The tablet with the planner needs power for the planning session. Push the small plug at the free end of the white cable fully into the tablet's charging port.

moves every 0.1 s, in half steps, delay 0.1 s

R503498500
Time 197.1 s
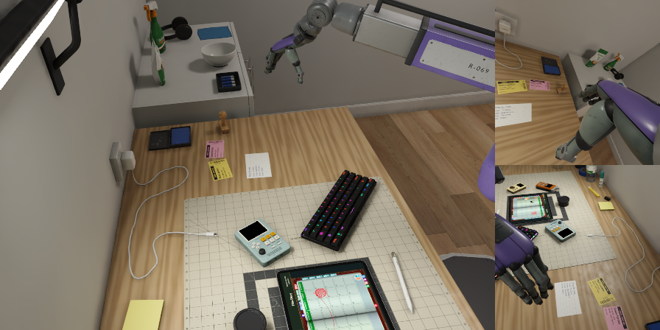C537 R519640543500600500421500561093t515490622i521603619m504605623r487605619l472601598e566596520

Rm500499500
Ri498500500m500485501r500493502l500498501
Ri496500500m500461494r500464501l501481507
Ri495500500m501442477r501442485l504457503
Rm502448466r503438464l509439482
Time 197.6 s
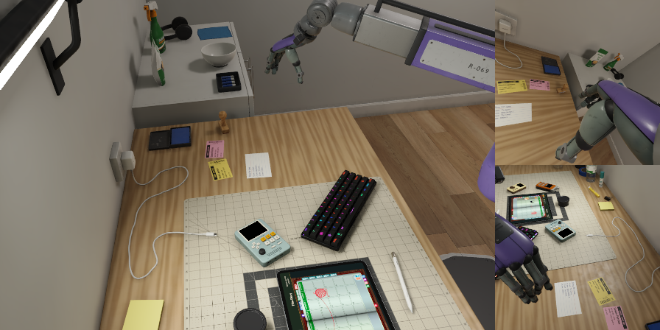C537 R519640543500600500421500561086t515490622i519603619m504579622r487585623l472591603e566596520

Rm502469470r504460461l509450468
Ri499500500m501488483r503483471l507473470
Rm501496493r501495487l503492483
Rr500498494
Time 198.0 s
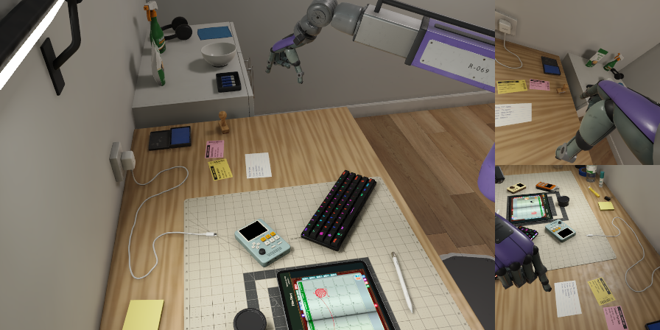C537 R519640543500600500421500561065t515490622i516603619m506537589r491532582l481533575e566596520

R494504489501490501500t500504500i500497501r500499497l501499497
R483512466504476501500t500508500i500494502
R469522443504464501500t500510500i499491503l501500499
R461528429504460501500t500511500i499490503
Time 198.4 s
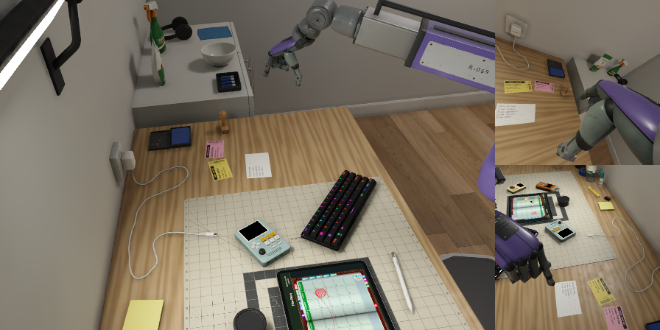C537 R516642539500600502415499553057t515495622i516599620m506536587r491531578l481532571e565597519

R457530425506458503500t500510496i499489497
R458530423504458504500t500512489i500489491
R460532422504458504500t500510487i501489485
R458532423503460503500t501509488i502490486
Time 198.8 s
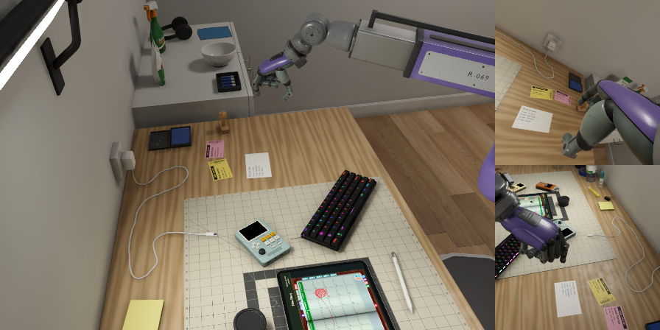C537 R508649524498600505404496527035t515510616i515585616m506536587r491531578l481532571e561603511

R458532423506458503500t501508492i502490491
R458534423506458503500t501509495i501490497
R458532423504460504500t501510497
R458534423503460503500t501510498i500495500
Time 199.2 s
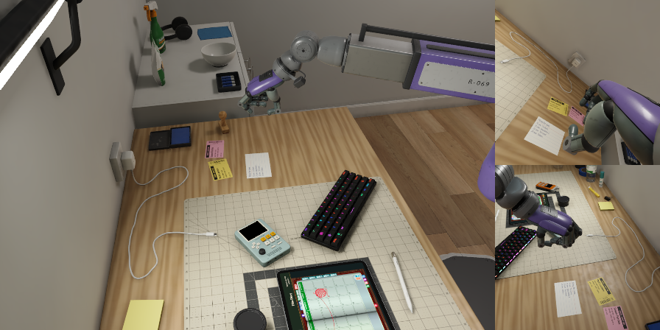C537 R499655509494599509400495499019t517520605i517573605m506536587r491531578l481532571e555609504

R458534423504458501500t501504499i501495500
R458536423504458501500
R458536423503458503500t500501500
R458534426503458503500
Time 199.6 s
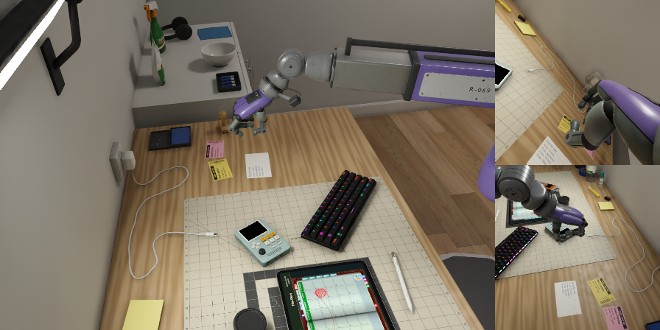C537 R490663494491599510404494471010t518526604i518567606m507536587r491531578l481532571e546615497

R458536423506458503500t499500500i500499499
R458536426506460503500t500501499i500497498m500500499r500500498l501500499
R458538423503458503500t500501500i499500500m500501500r500500499l501500500
R458538426503458503500i500501500
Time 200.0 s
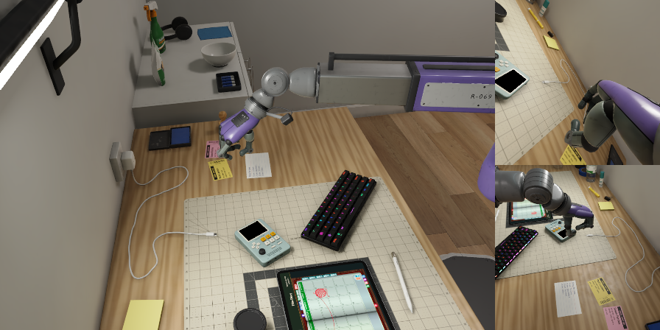C537 R482670479487599511416495445008t517528604i518565604m507536587r491531578l481532570e536621490

R460538427504458501500r500500501
R460540427506460503500
R460540427506460503500
R460542427503460503500
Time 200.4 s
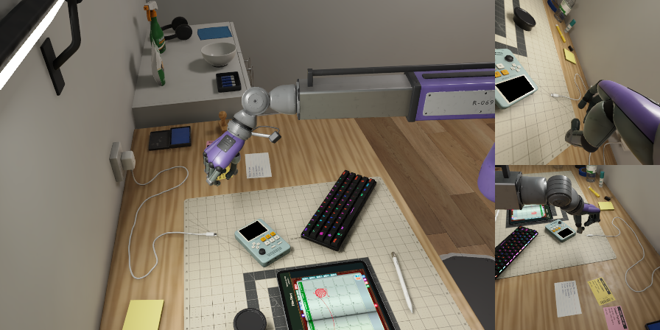C537 R473679464483598510435496424008t517529604i518567605m507537587r491531578l482532571e524628482

R462542433503458503500
R468540442504458501500
R476532453504462501500
R483526466504466501500
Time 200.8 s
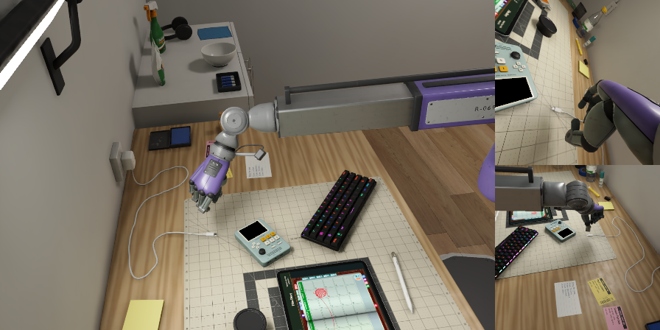C537 R466687451479597508459499409008t517529604i518567605m507537587r491531579l482532571e511635475

R492516480503476503500
hold
hold
R501496501
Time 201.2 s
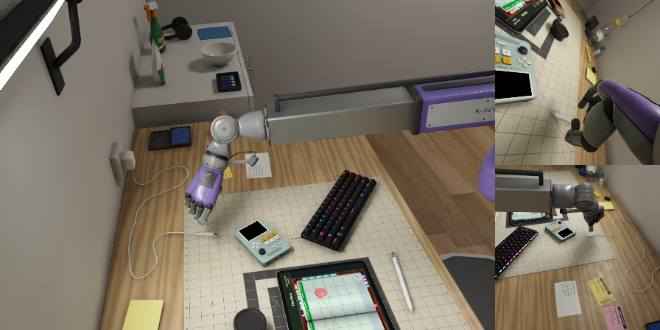C537 R464690447477597507472500404008t517529604i518567605m507537587r491531579l482532571e505638472

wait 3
R504496501
R504494501
hold
hold
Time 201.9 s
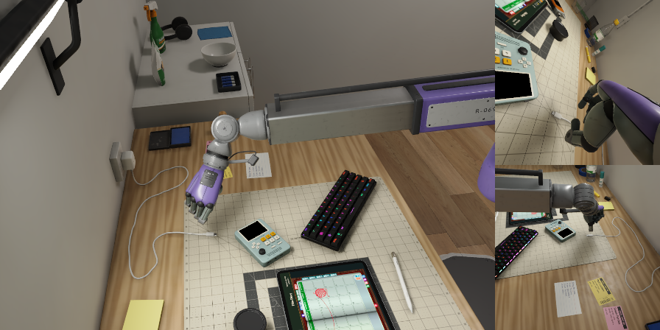C537 R464690447477597507472500404008t517529604i518567605m507537587r491531579l482532571e505638472

hold
R500516497500494503500
R497536494501488507500
R494554491503484509500
R496560493501484510500
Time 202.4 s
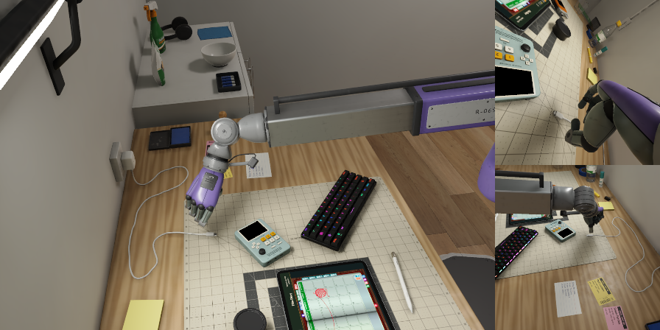C537 R463693447475597506476500403008t517529604i518567605m507537587r491531579l482532571e505641472

R499550496501486510500
R501536499501488507500
R503518500501492504500
R503510500500494503500
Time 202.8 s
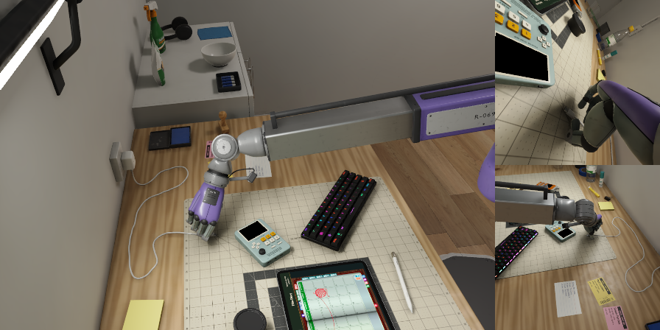C537 R462704445469595504485500401008t517529604i518567605m507537587r491531579l482532571e504651472

R503504500
hold
hold
Rt501502500i500499500
Rt500505500i500496500
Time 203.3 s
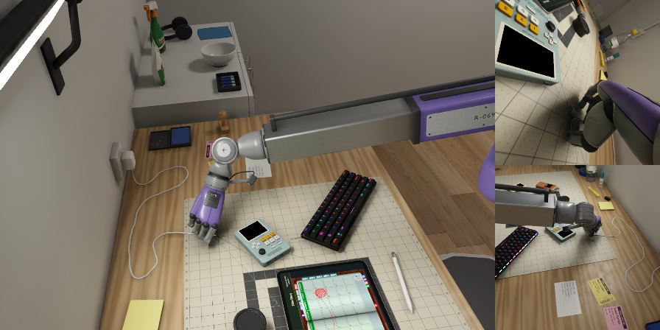C537 R462705445467594504488500401008t517529604i518567605m507537587r491531579l482532571e504653472

hold
Ri500496500
Rt500502500i501495500
Ri501495499
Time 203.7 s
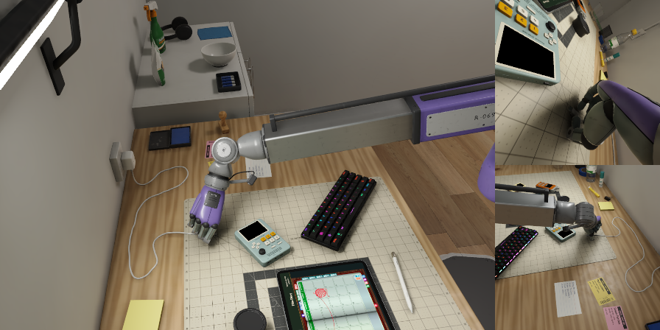C537 R462705445467594504488500401001t517534604i518563605m507537587r491531579l482532571e504653472

Rt500502500i501495499
Rt500502500i500495499
Rt500503500i500495499
Rt500503500i500495499
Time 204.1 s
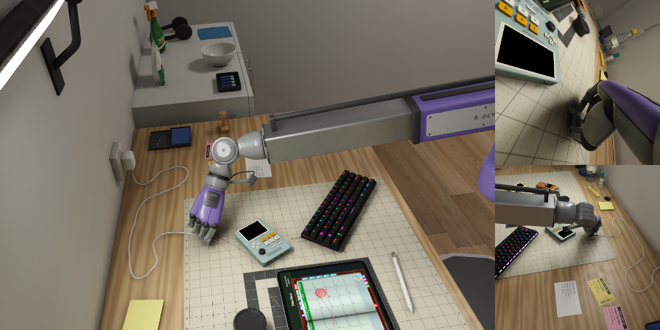C537 R462706445467594504488500401000t517536604i519557604m507537587r491531579l482532571e504653472

Rt500500499i500499499m500499499r500500499
Rt501502498i501498498m500498496r500499496l501500497
R503498500500502500500t501502497l502499496
R504496496500512494500t501505498i501496498m500498496r500499496
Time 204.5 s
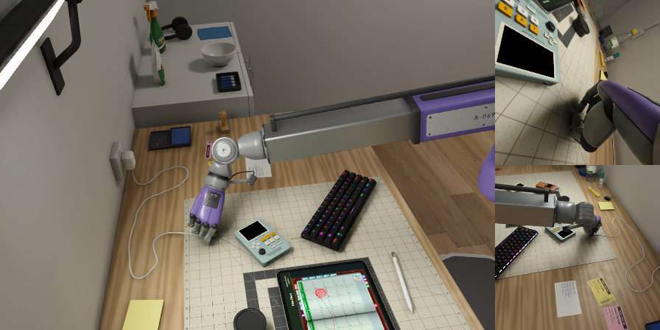C537 R462705445467594504488500401000t517536604i520555603m507536585r491531577l482532569e504653472

R507494487499522487500m500498496r500499496l502499496
R507496485496526484500m500498496r500499496l501499496
R509496483496526484500t500502498i500497498m500499496r500499496
R507498485496526484500m500499497r500499496l500500498
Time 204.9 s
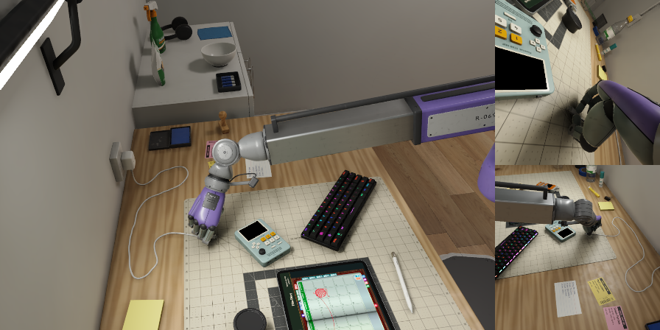C537 R464705443476597506474500403000t518537604i520555603m507533580r492530573l483530564e504652469

R509498483495526483500m500500498r500500497
R509498486493524484500l500501501
R510498485493524484500
R510500485492522486500
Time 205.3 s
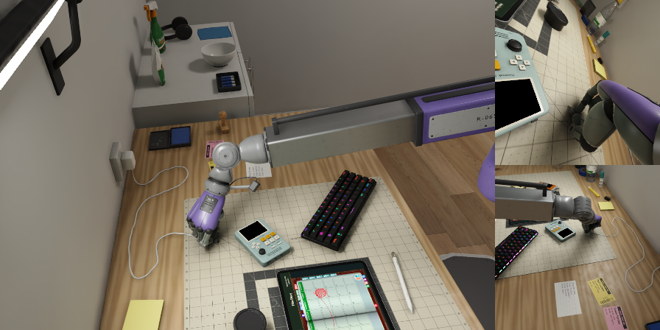C537 R465705440488599506458500409000t518537604i519555603m507533578r492529570l483531562e505651466

R509498486492520486500
R506492492494512491500
R503486494
R501480499
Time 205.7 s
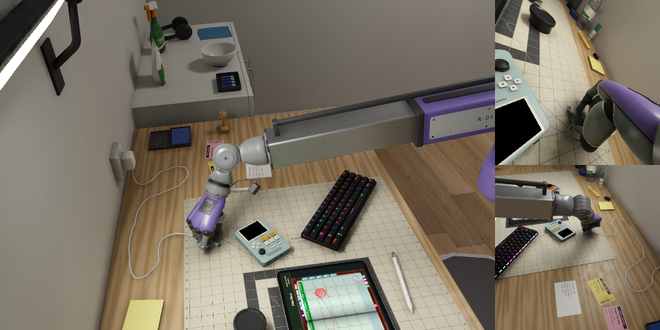C537 R467705438497600502448500415000t518537604i519555603m507533578r492530571l483531563e505651464

R501474501
R501470501
R501470501
R503480500
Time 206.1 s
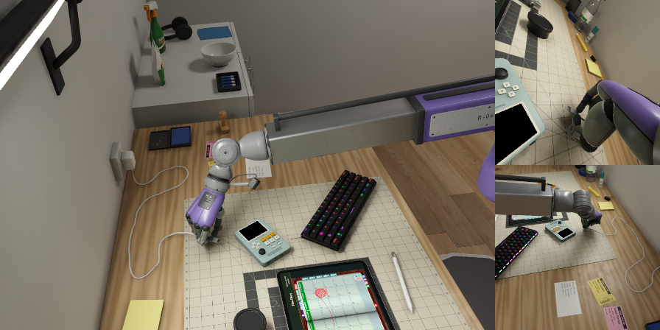C537 R467700438497600502448500415000t518537604i519555603m507533578r492530571l483531563e505647464

R503490500
hold
hold
hold
R513488499499510501500
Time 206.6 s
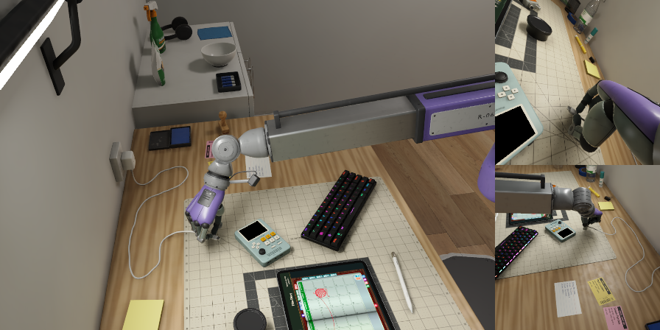C537 R467699438497600502448500415000t518537604i519555603m507533578r492530571l483531563e505645464

R524478496499518501500
R544470493500528503500
R558472491501530504500
R576474487500534506500
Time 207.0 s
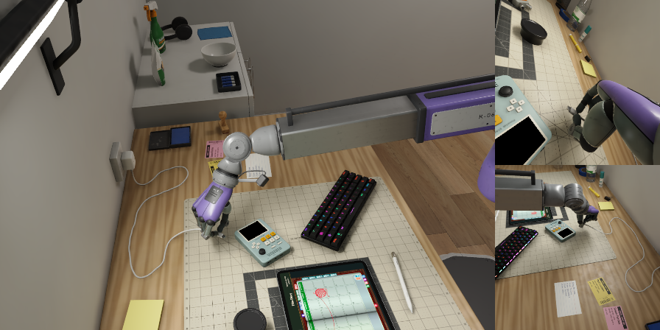C537 R472695437496600502437499423000t518537604i519555603m507533578r492530571l483531563e512643462

R589478485499534504500
R599482484499534504500t500503498r500500498l501500500
R602486484499534504500m500500498r500500497l501500499
R605492481500534503500t500504497i501496498m500500497r500500496l501500498
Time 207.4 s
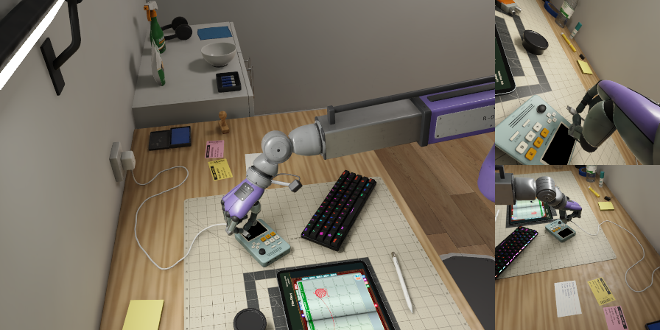C537 R492691433493600503419496442000t518537604i519555603m507533577r492530570l483531562e541639455

R605498481500534503500m500500497l501500498
R605504481500532503500m500500497r500500496
R605508481500532503500l501500499
R603516483500534503500
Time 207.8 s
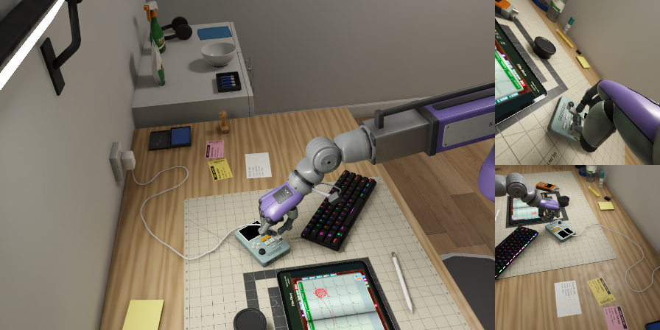C537 R510692430491600504409494459000t518538604i520556604m507533574r492529567l483531560e560640450

R598524483501534504500
R584532485499534504500
R564536488500532503500
R540534492499522501500
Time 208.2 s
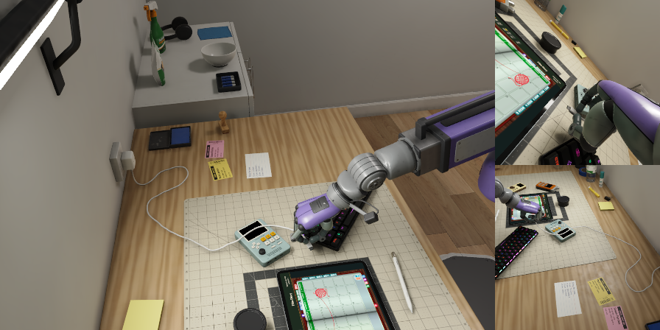C537 R528697427489599506402490481000t518538604i520556604m507533573r492529566l483531559e581644442

R521530496
R508518500
Rt499502499i500497498l501500501
Rt499501499m500500502r499500501l500500503
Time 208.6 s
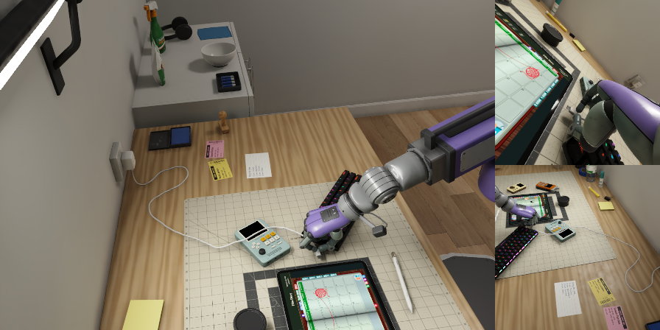C537 R532702427489599506401490488000t518538604i520556604m507533573r492529566l483531559e587649439

Rm500500503
Rm500500504r499500502l500501504
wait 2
R500500503
hold
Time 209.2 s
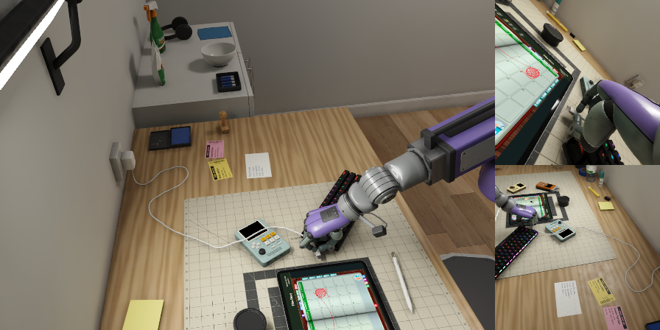C537 R532702426489599506401490488000t517538604i519556604m507533577r491530570l482531562e587649439

hold
hold
R500506494501502504500
R502514487500502508500
R502516487
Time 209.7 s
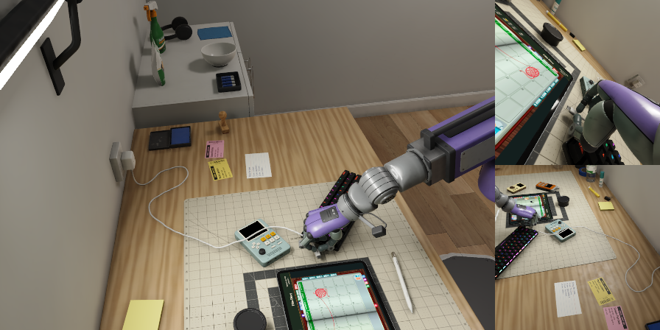C537 R531703426489599507401489488000t517538604i519556604m507533577r491530570l482531562e587649439

R503512492t501502500i501498499m500500501r500500499
R501506493t501502500r500500499
R501502493i501498499l501500501
R501500493t500502499i500498499m500500499
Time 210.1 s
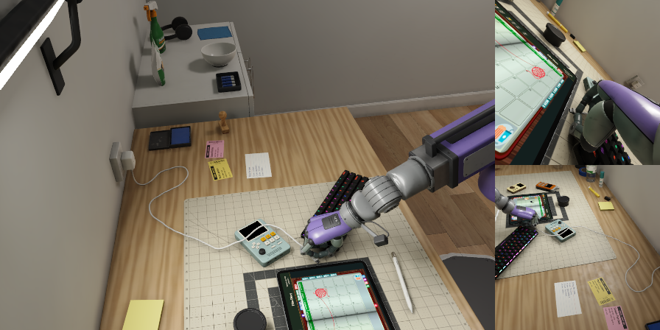C537 R531705424486599506402486488000t518539603i520552602m507533578r492530570l482531562e588652437

R501500493t500503499i500497499m500500498r500500498l501500500
Rm500500497r500500496l501500499
Rm500500497l501500498
Ri500499499m500500499r500500498l501500500
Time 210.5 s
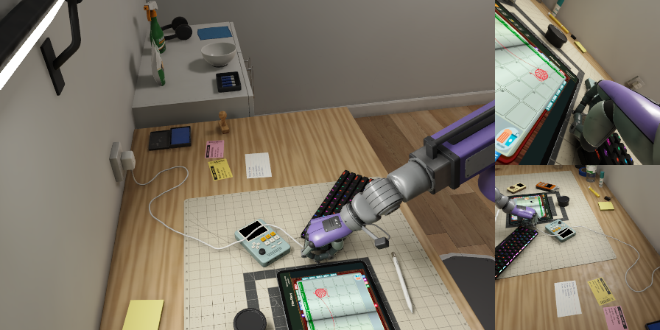C537 R532706423486599506402487488000t517540603i520551601m507533576r492530569l482531562e588652436

R501492501t501501500i499500500m500500501r499500500l501500502
R501482501t500497501i499506502m500500505r500500503l500500506
R499474504500494497500t499494499i498511503m500501505l500501505
R494476508499482493500t500491501i498513503r500501503l500501506
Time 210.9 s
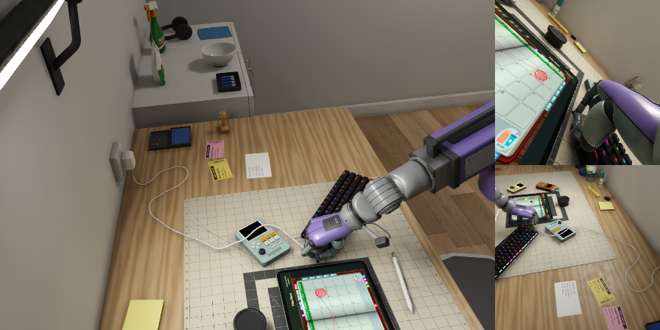C537 R532704423486599506402487488000t518540604i520553602m507533577r492530569l482531562e588651436

R491480514497472489500t501492502m500501503r500501503
R490482515496466487500t501495501m499501503r500501503l500501504
R491482511496472490500i500501500m499501503r499501503
Rm500501503r499501503l500501502
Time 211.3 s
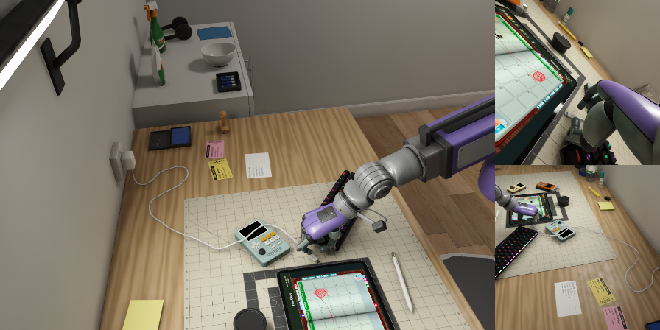C537 R530700424492600503404493473004t518531605i518565605m507534581r492531574l482531567e584647442

R500496503m500501503l500501502
R500498503500500500500m500501503r500500502
Rm500501503l501500501
R500500500500498497500l501500501
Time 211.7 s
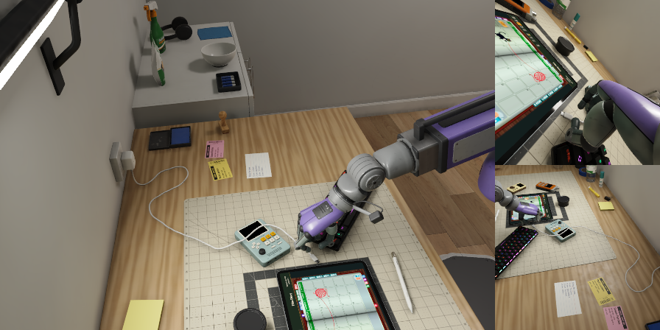C537 R530699425494600502406495467005t518530604i518566605m506535585r491532578l481533570e582645444

R496512499504488490500
R492522497506478483500
R493526499506482486500
R497524500
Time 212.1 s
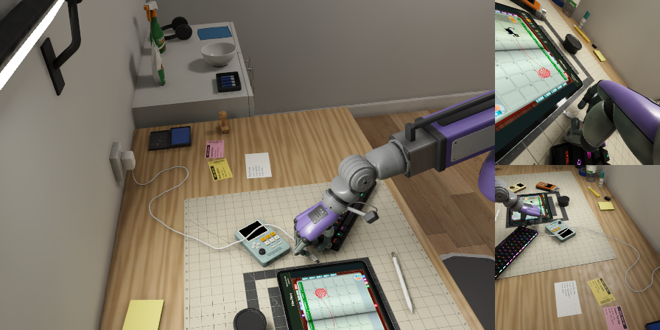C537 R529702425501600505409503458005t518530604i518566605m507536587r491532578l482532570e577646444

R500518500
R501516501t499499500
hold
hold
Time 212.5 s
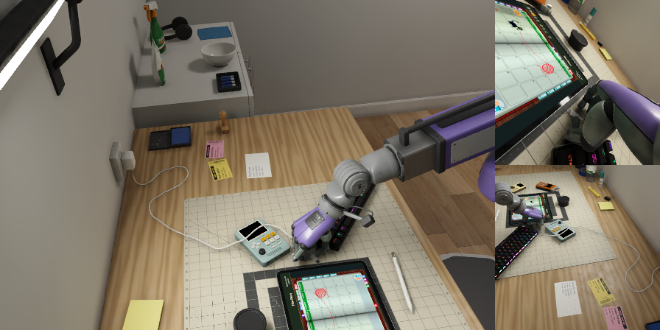C537 R528706424503600506410505457004t519532603i518565605m507536587r491532578l482532570e574648444

Rt498497501
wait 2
Rt498497501
R503502503499500501500t499502501i500497500
R503500503497500506500t499504500i500495499
Rt500504500
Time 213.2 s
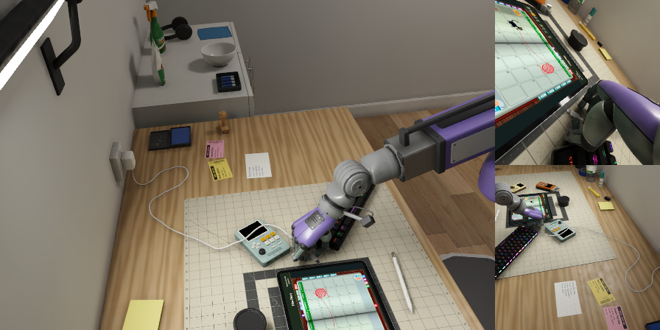C537 R528706424502600506410504457005t518530604i518565605m507536587r491532578l482532570e574649444

R504496501t500503499i501495499
R501492501t500502500i501496500
R503490500t500502500i501496499
R503492500500506503500t500502500i500496499
